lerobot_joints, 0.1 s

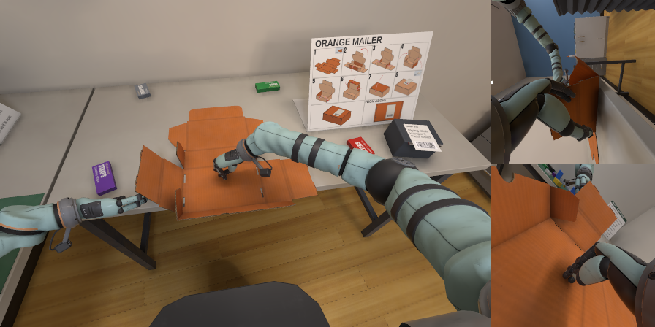R joints 55 30 -60 73 109 -53 -39, 493 -5 12, 2 17 -98, 10 98 18, 0, tips 11 49 97, 17 32 102, 4 33 99. L joints 23 76 -52 107 -18 32 9, 418 227 73, 67 -40 -63, 24 91 -33, 62, tips 12 -2 104, 18 -77 105, 3 -76 105. Torso joints 286. Base. Head -8 49. Camera 107 -12 586, 59 -10 -80, -15 -99 1
{"right_j1.pos": 54.6, "right_j2.pos": 30.1, "right_j3.pos": -59.8, "right_j4.pos": 73.2, "right_j5.pos": 108.9, "right_j6.pos": -53.4, "right_j7.pos": -38.5, "right_grip.pos": 0, "right_thumb_x.pos": 11.0, "right_thumb_y.pos": 48.7, "right_thumb_z.pos": 97.3, "right_index_x.pos": 16.9, "right_index_y.pos": 32.3, "right_index_z.pos": 101.6, "right_middle_x.pos": 4.2, "right_middle_y.pos": 32.7, "right_middle_z.pos": 99.2, "left_j1.pos": 23.2, "left_j2.pos": 75.8, "left_j3.pos": -51.8, "left_j4.pos": 106.9, "left_j5.pos": -18.4, "left_j6.pos": 31.9, "left_j7.pos": 8.9, "left_grip.pos": 77, "left_thumb_x.pos": 12.0, "left_thumb_y.pos": -1.6, "left_thumb_z.pos": 104.1, "left_index_x.pos": 18.2, "left_index_y.pos": -76.9, "left_index_z.pos": 105.4, "left_middle_x.pos": 3.4, "left_middle_y.pos": -76.4, "left_middle_z.pos": 105.0, "t1.pos": 285.7, "forward.pos": 0.0, "left.pos": 0.0, "turn_left.pos": 0.0, "pan.pos": -8.5, "tilt.pos": 48.5}

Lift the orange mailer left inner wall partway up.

{"right_j1.pos": 53.8, "right_j2.pos": 29.0, "right_j3.pos": -59.7, "right_j4.pos": 71.4, "right_j5.pos": 108.8, "right_j6.pos": -53.0, "right_j7.pos": -40.4, "right_grip.pos": 0, "right_thumb_x.pos": 11.7, "right_thumb_y.pos": 36.7, "right_thumb_z.pos": 102.6, "right_index_x.pos": 19.9, "right_index_y.pos": 42.3, "right_index_z.pos": 104.6, "right_middle_x.pos": 2.1, "right_middle_y.pos": 42.1, "right_middle_z.pos": 103.8, "left_j1.pos": 32.1, "left_j2.pos": 74.2, "left_j3.pos": -58.2, "left_j4.pos": 101.5, "left_j5.pos": -21.5, "left_j6.pos": 42.0, "left_j7.pos": 15.5, "left_grip.pos": 78, "left_thumb_x.pos": 11.6, "left_thumb_y.pos": -1.5, "left_thumb_z.pos": 104.0, "left_index_x.pos": 18.1, "left_index_y.pos": -76.8, "left_index_z.pos": 105.4, "left_middle_x.pos": 2.6, "left_middle_y.pos": -77.1, "left_middle_z.pos": 105.8, "t1.pos": 285.1, "forward.pos": 0.0, "left.pos": 0.2, "turn_left.pos": 0.0, "pan.pos": -8.5, "tilt.pos": 48.5}
